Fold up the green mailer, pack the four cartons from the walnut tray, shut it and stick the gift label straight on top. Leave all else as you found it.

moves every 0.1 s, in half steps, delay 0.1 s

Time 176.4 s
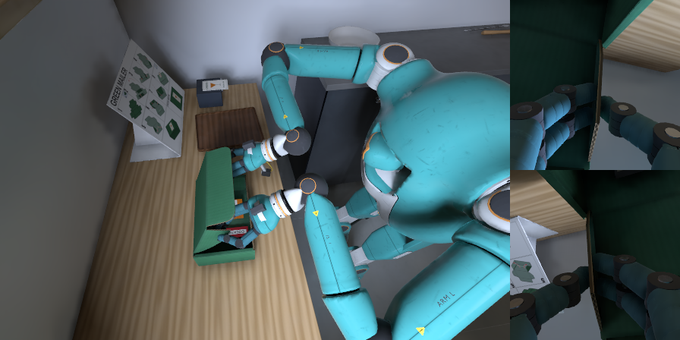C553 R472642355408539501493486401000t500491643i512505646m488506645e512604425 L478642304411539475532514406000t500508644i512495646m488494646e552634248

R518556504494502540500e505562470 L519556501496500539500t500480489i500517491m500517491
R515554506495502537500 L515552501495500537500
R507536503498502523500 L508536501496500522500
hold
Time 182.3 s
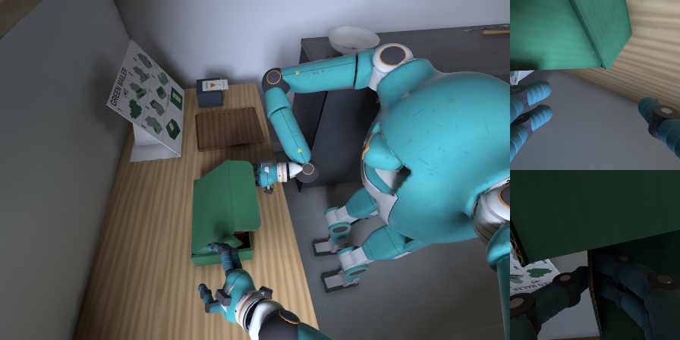C553 R476652356400509499499480402000t500491644i512504646m488506645e513615420 L467644287443556560469553421073t500546645i512455646m488455647e564596225

L432512568510522485500
L441518568511522483500
L454522566510522485500e423532587
L473530562507520486500
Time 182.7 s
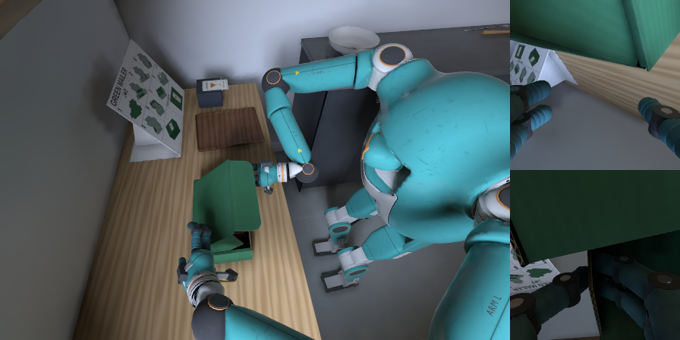C553 R476652356400509499499480402000t500491644i512505646m488506645e513615420 L454647302462556573463564432073t500546645i512455646m488455647e545606243

L492534550504516489500
L507540539502514490500
L514530520501510492500
L517516506500508494500
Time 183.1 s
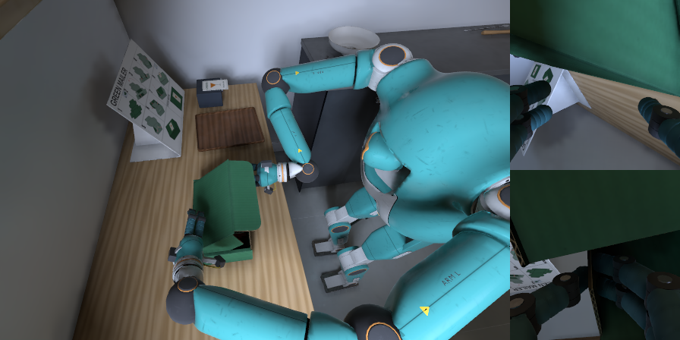C553 R476652356400509499499480402000t500491644i512504646m488506645e513615420 L453654313477557579461569439073t500546645i512455646m488455647e539610253

L511504498500506496500
hold
L502502501
Ri500482490m500485494 L502502501500500500500
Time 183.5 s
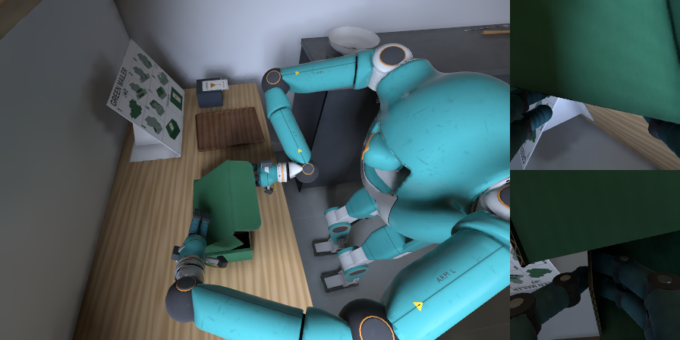C553 R476652356400509499499480402000t500491644i512505646m488506645e513615420 L455655313481557580461570440074t500546645i512455646m488455647e539610253

hold
R500500500500500500500
hold
hold
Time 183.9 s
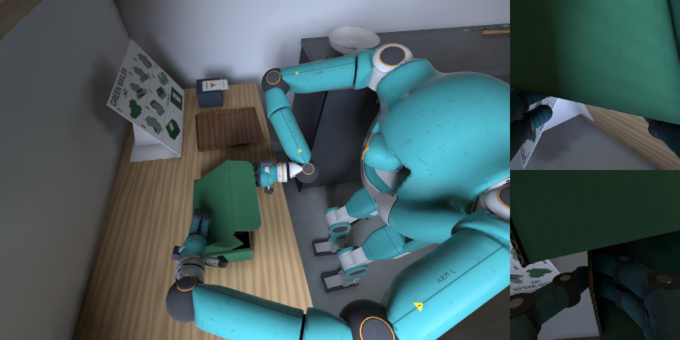C553 R477652355400509499499480402000t500491644i512504646m488506646e513615420 L455655313481557580461570441074t500546645i512455646m488455647e539611253

Li500500501
hold
Rt500510496i500491496m500492497
Rt500501500i500499500m500499500
Rt500499500i500502500m500501500
Rt500498500i500503500m500503500
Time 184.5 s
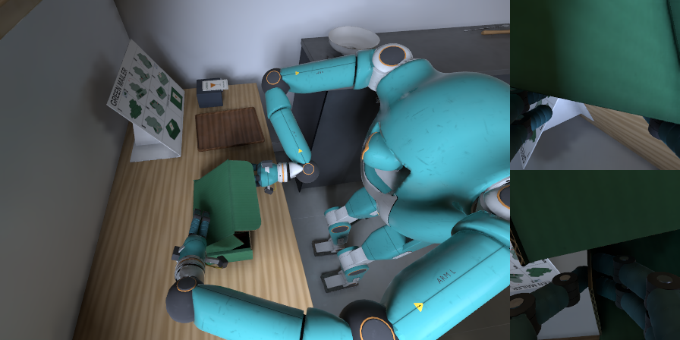C553 R477652356400509499499480402000t500489645i512505646m488507646e513615420 L455655313481557580461570441074t500546645i512455647m488455647e539611253

Rt500497499i500504499m500504499
Rt500492500i500511500m500510500
Rt500490500i500511500m500510500
Rt500490500i500509501m500508501 Li500500499
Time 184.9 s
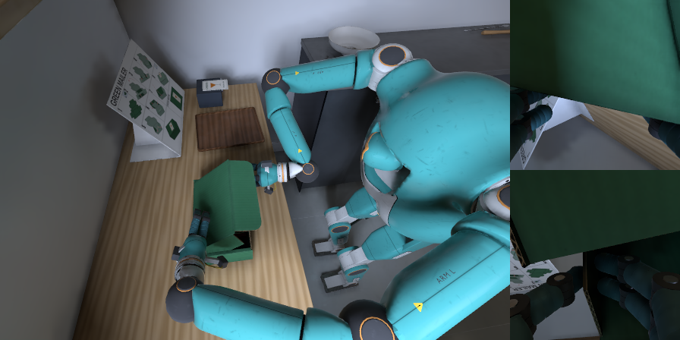C553 R476653356400509499499480402012t500483645i512512646m488513645e513615420 L455655313481557580461570441074t500546645i512455647m488455647e539611253

Rt500492500i500505501
Rt500496501m500502501
Rt500503501 Li500501500
Rt500505500i500501500
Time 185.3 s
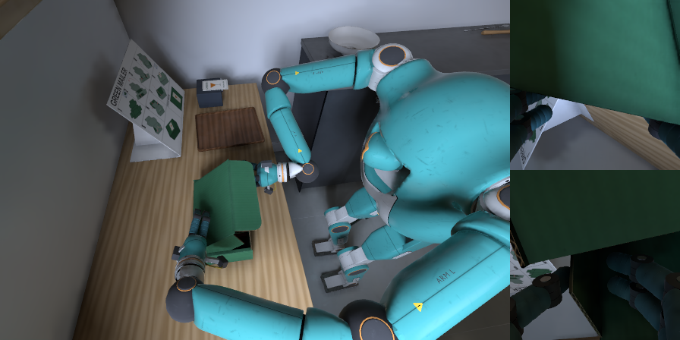C553 R476653356400509499499480402027t500474645i512518647m488519646e513615420 L455655313481557580461570441074t500546645i512454646m488455647e539611253

Rt500505500
hold
hold
R528500500501502498500t500502500
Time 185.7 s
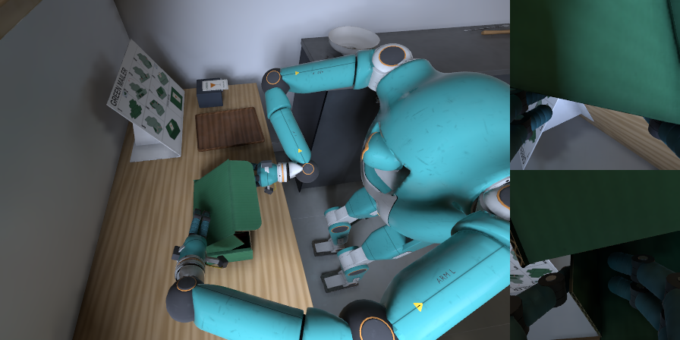C553 R476652356400509499499480402023t500479646i512519647m488519647e513615420 L455655313481557580461570441074t500546645i512455646m488455647e539611253

R554500499e511540500
R557498508e527576529
R539492532t500498499i500504500m500504500e539582561 Li500502501
R519486575503498499500t500496499i500505500m500505500e548554607
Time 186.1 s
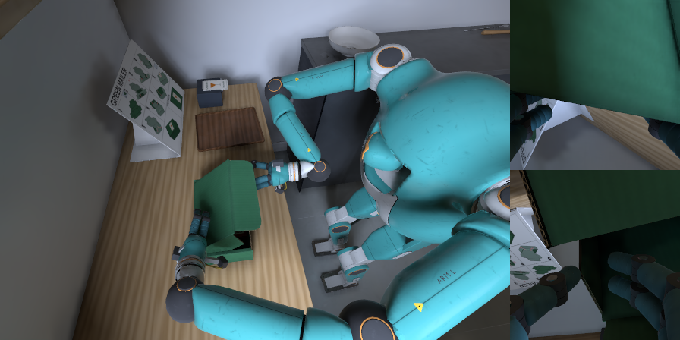C553 R487651360401511500498480402025t500479645i512521647m488520647e518628426 L455655313481557580461570441074t500546645i512454647m488455647e539610253

R501482605508492496500t500496500e558520648
R490472590522474487500e552458654
R482464559536458477500e538390638 Li500503500
R476456536543452471500e537344614
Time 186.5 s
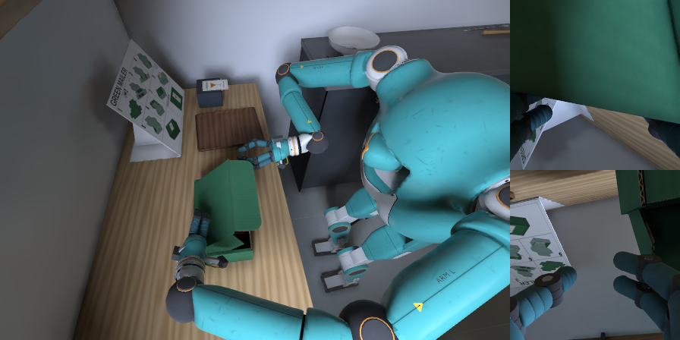C553 R485646376404522485514495401031t500475646i512524647m488524647e528620457 L455655313481557580461570441074t500546645i512455647m488455647e539611253

R474454529544452467500
R476452523543452469500
R479456516542454469500
R485458507537456469500
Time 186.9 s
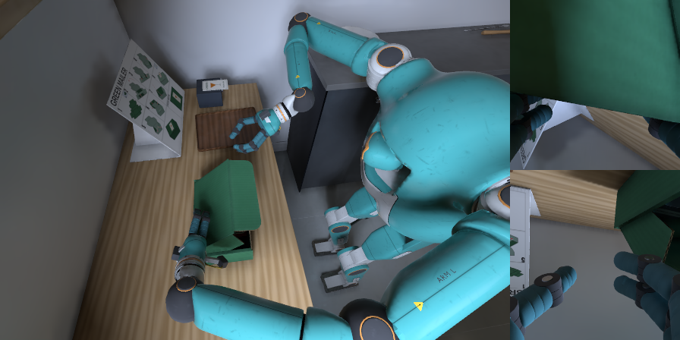C553 R480637381420550467548519414031t500475646i512524647m488524647e538588471 L455655313481557580461570441074t500546645i512455647m488455647e539610253

R490460498536456471500
R497462480536456473500
R504462448538456472500
R512462417542452469500
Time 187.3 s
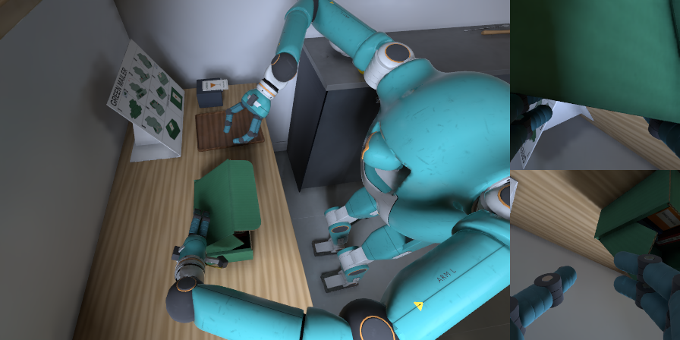C553 R480628374449577462579526445031t500475646i512524647m488524647e538575468 L455655313481557580461570441074t500546645i512455647m488455647e539610253

R518462389544450467500
R520466373546450468500e409456342
R519476368546450468500
R512490376540454472500 Li500503500
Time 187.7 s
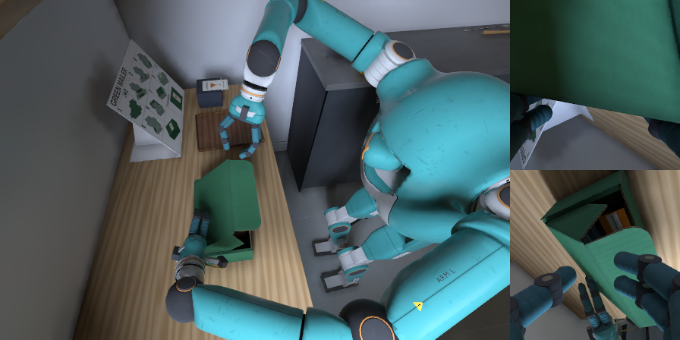C553 R484622351477594476596518481031t500475646i512524647m488524647e520566436 L455655313481557580461571441074t500546645i512454647m488455647e539611253

R494508385534462478500
R475524395527470484500
R472532415523474489500e494524355
R480536446519478490500e504526393
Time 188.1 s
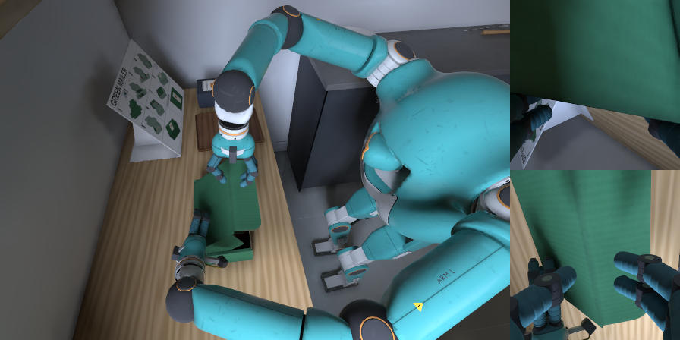C553 R481626329495600494600506508031t500475646i512524647m488524647e514570401 L455655313481557580461571441074t500546645i512455647m488455647e539611253

R496532477512486492500e503522441
R517528496505494491500e500512483
R520520503502500494500e499504504
R511510504e497504507
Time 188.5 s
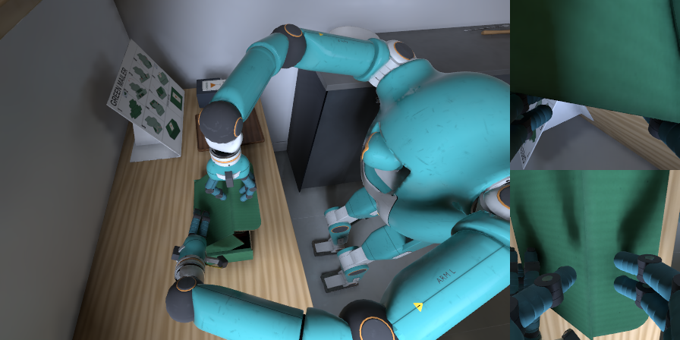C553 R483632326501600501599498515031t500475646i512524647m488524647e515573393 L455655313481557580461570441074t500546645i512455647m488455647e539611253

R502502501
hold
hold
hold
R504508501497500518500
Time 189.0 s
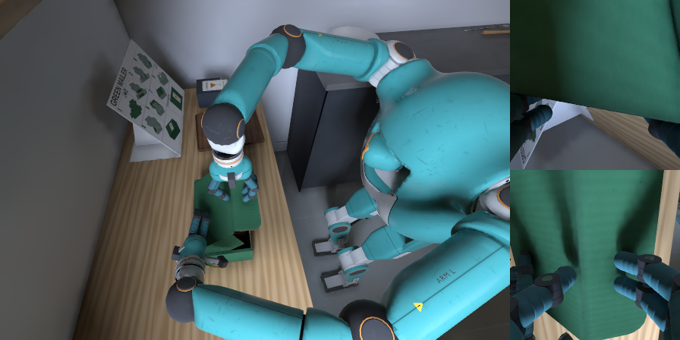C553 R484632326502600500599498514031t500475646i512524647m488524647e515573394 L455655313481557580461571441074t500546645i512455647m488455647e539611253

R508516501495500537500 Li500503500
R509516503492502544500
R506518502493502547500
R500518500493500548500
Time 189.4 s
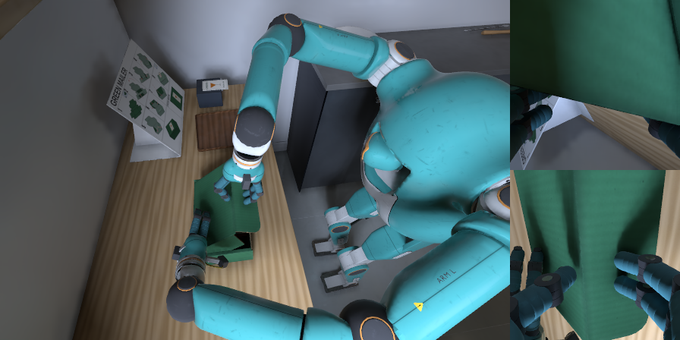C553 R485635326471596496595529513032t500475646i512524647m488524647e515569402 L456655313481557580461570441073t500546645i512456647m488455647e539611253

R497520501492500550500e506480507
R494520500492500550500i500499500e505486498
R492522499494500549500e504494484
R492524499493500547500m500499500 Li500500499
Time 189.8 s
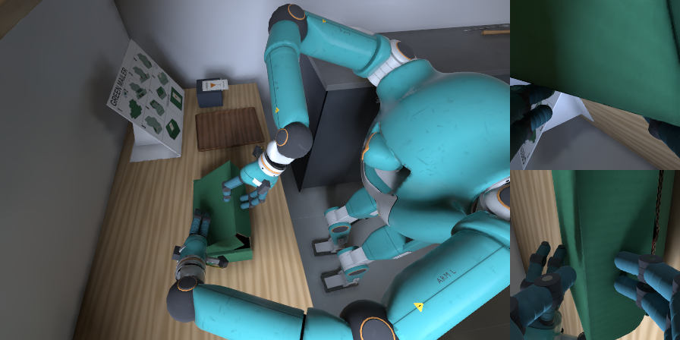C553 R483638326439579491578562511032t500475646i512524646m488524647e516566401 L455655313481557580461570440073t500546645i512457647m488455647e539611253

R494526500495500543500i500499500 Li500498500
R499526502496502533500
R504522501497502525500
R502516501497500514500
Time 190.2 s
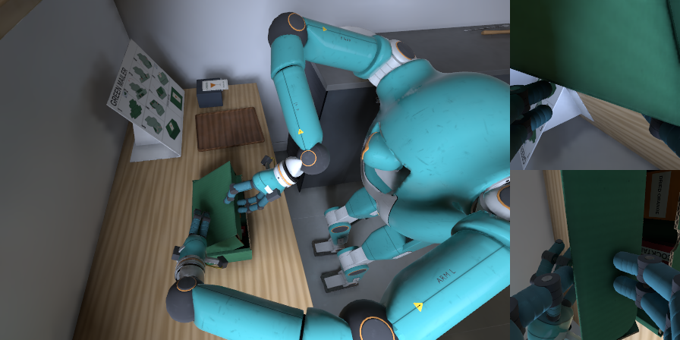C553 R484642326421561488560579509032t500475646i512523646m488524646e515569396 L455655313481557580461570440074t500547645i512456647m488455647e539611253

Ri500500501
Lt500499500
R496504500502502501500 Lt500498500
hold
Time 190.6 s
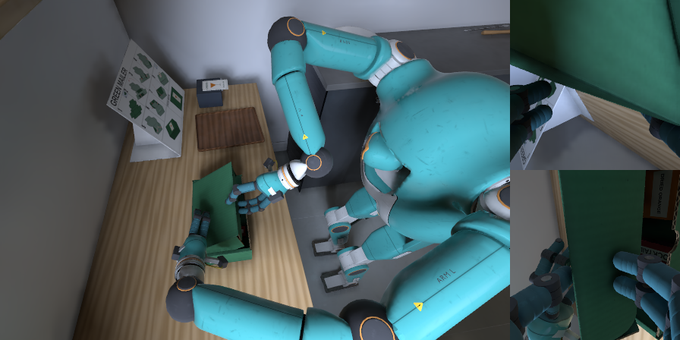C553 R484643326420559488558581508032t500474646i512523647m488523647e515570396 L455655313481557580460570440074t500547645i512456647m488455647e539611253

hold
R497518501500502513500t500502499
R500532500497500525500
R504536501498500523500
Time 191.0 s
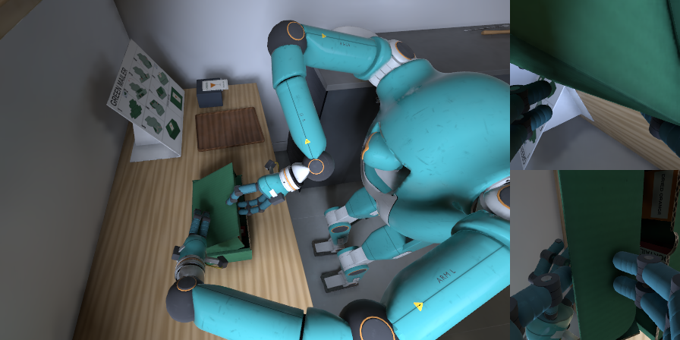C553 R485646326415552487551586507032t500475645i512523647m488523647e515573392 L455655313481557580460570440074t500547645i512456647m488455647e539611253

R504530501498500516500
R506522502500502500500i500501501
R506514502504502484500t500502500
R506508502506502466500
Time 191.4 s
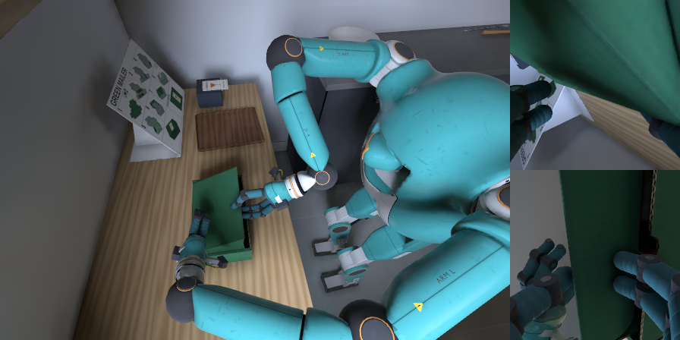C553 R487651326417554487553584508033t500474646i512525647m488524647e514577390 L455655313481557580461570440074t500546645i512456647m488455647e539611253

R507504503508500456500 Lt500498501
R507500503508500450500i500499499
R507500503508500450500t500504499i500498499
R506500500504500467500t500504499
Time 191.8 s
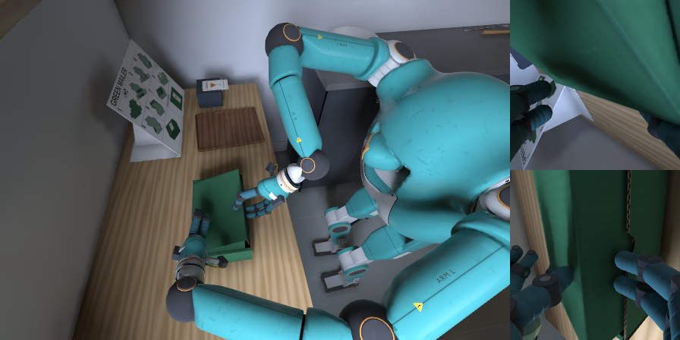C553 R489652327437577491576563511033t500473646i512524647m488524647e514573398 L455655313481557580461570440073t500545646i512456647m488455647e539611253

Rt500505499 Lt500499500
R503502499501500496500 Lt500501499
hold
Rt500505499
